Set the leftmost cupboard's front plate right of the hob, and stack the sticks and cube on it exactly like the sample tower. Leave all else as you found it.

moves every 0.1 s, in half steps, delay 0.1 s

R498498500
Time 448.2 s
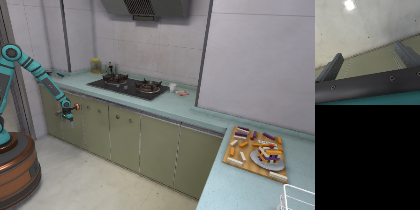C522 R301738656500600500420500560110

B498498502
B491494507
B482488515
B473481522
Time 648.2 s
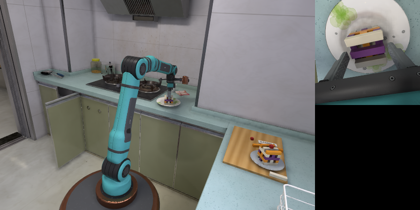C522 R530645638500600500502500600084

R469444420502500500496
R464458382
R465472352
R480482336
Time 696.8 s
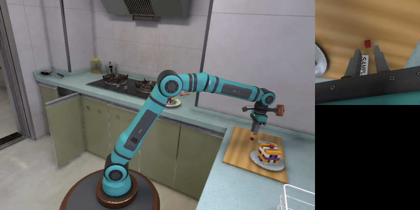C522 R650648502500600500510500600027

R498552500
R498538500
R498520500
hold
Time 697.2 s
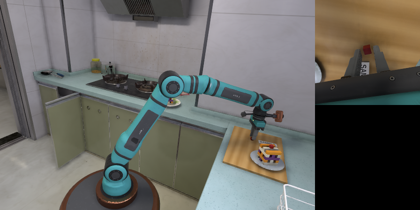C522 R650656502500600500512500599027

hold
R498498498500500500497
hold
R498496498500500500497
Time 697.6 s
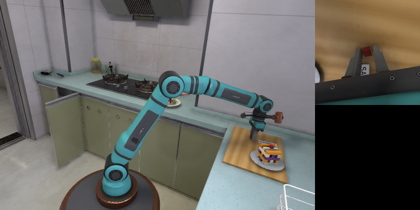C522 R650657502500600500512500599024

R498496500
R498496500500500500497
hold
R498498500500500500497
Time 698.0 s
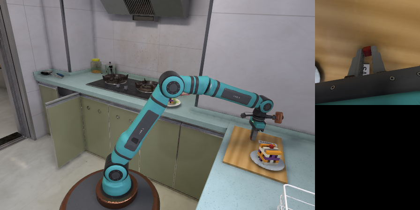C522 R651657502500600500512500599018

hold
R498494500
R498482500
R498466500
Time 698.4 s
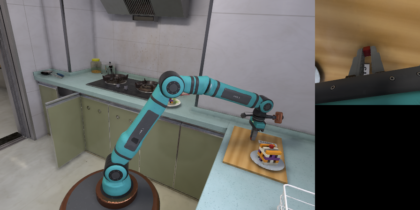C522 R651657502500600500512500599015

R496452499
R496450499
R498462500
R498476500
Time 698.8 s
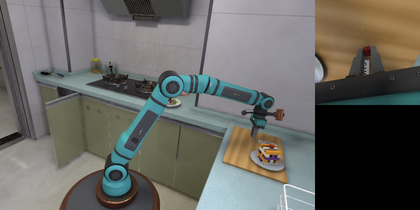C522 R650651502500600500512500599015

hold
hold
hold
hold
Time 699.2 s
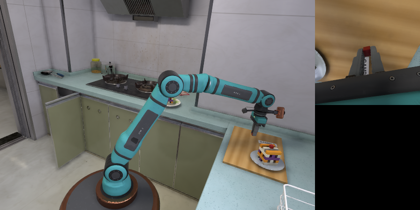C522 R650649502500600500512500599015

hold
hold
R496496499
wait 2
R483484503500494498500
R466468510500488498500
R435440525500474498500
R406418536500462500500
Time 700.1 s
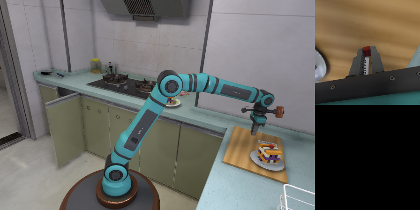C522 R648647503500600500509500600015

R382404548500450500500
R366402556500442500500
R355414562500438500500
R348430567502434502500
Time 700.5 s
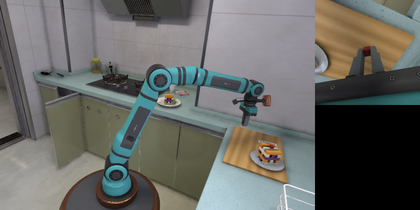C522 R633634510500600500486500599015

R343452574502432502500
R340468578502428502500
R339482584500428500500
R339490586500428500500
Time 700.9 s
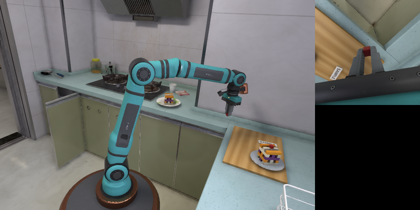C522 R606625523500600500447500585015

R342496592500428502500
R343498594502428502500
R346500601502426502500
R350498604502426502500
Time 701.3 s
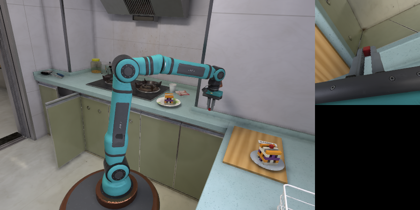C522 R582625537500600499418501557015

R355498611502428502500
R362498616502432502500
R367498621502440502500
R374498626502450502500
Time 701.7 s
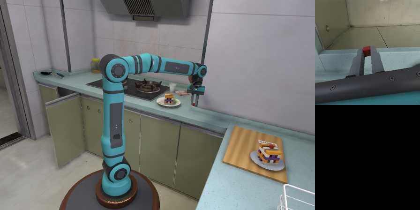C522 R562624552500600499403501526015

R381498634502466500500
R390498639502480500500
R399498649
R410500655502496502500
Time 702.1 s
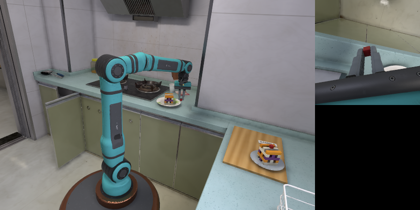C522 R541624576501600499400501502015

R425500664
R438502670
R456504673
R470506673
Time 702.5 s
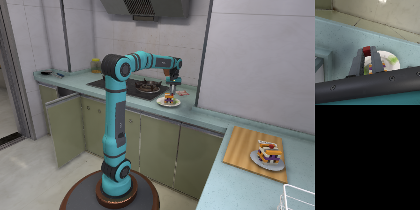C522 R531624598500600499400500501015

R487508666
R498510654
R506510629
R509508601
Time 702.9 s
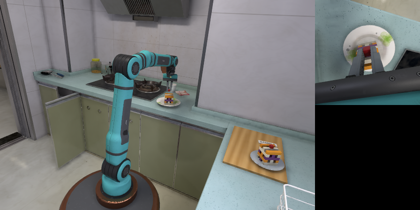C522 R528626627500600499400500501015

R509504566
R507500540
R505500519
hold
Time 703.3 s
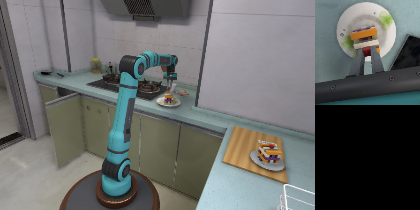C522 R529627638500600500400500501015

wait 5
R500498498
hold
hold
R500510498
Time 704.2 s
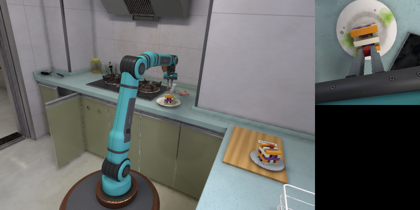C522 R530627639500600500400500501015

R502522498
R502540500
R502550500
R500552500
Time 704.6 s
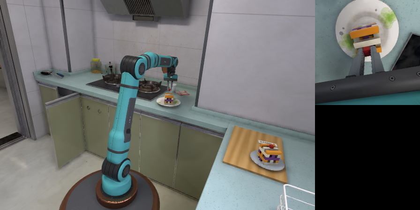C522 R530632639500600500400500501015

R500546498
R498532498
R498520498
R498510498
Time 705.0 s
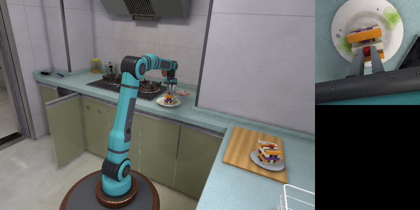C522 R530639639500600500400500501015

hold
hold
hold
R500498500500500500512
hold
